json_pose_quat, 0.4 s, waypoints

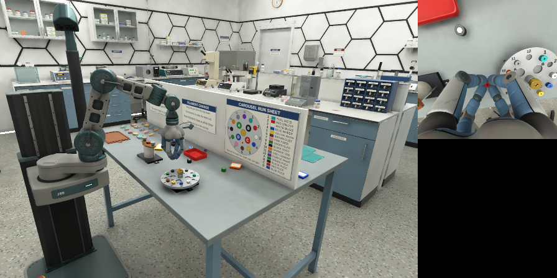R 304 458 940, 0 0 -100, 54 -84 0, 10, tips 0 -14 157, 14 0 158, 0 15 157, -15 0 157. Base. Camera 1244 -119 1407, -72 61 -33, 64 76 2
{"arm": {"position": [0.304, 0.458, 0.940], "rotation": [0.001, -0.960, -0.282, -0.001], "gripper": 0.010, "thumb": [0.000, -0.014, 0.157], "index": [0.014, 0.000, 0.158], "middle": [0.000, 0.015, 0.157], "ring": [-0.015, 0.000, 0.157]}, "base": [0.000, 0.000, 0.000]}

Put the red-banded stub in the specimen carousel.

{"arm": {"position": [0.404, 0.455, 0.971], "rotation": [-0.002, -0.877, -0.480, 0.000], "gripper": 0.000, "thumb": [0.000, -0.009, 0.154], "index": [0.005, 0.000, 0.153], "middle": [0.000, 0.006, 0.152], "ring": [-0.006, 0.000, 0.153]}}
